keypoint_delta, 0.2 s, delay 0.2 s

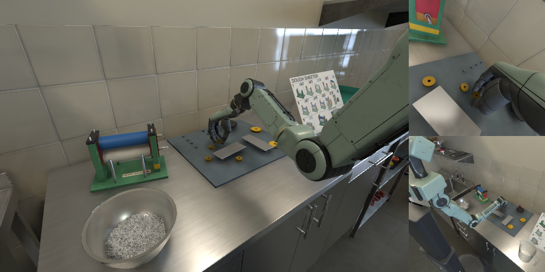R 60 402 768, 0 100 0, -81 0 59, 16, tips 20 41 148, 27 76 150, 5 76 150, -16 71 146. Base. Camera 448, -1 45 89, 100 2 0

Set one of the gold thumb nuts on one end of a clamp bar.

R442447491488499509510499488t502523491i499484494m501492497r500500500 B500500500
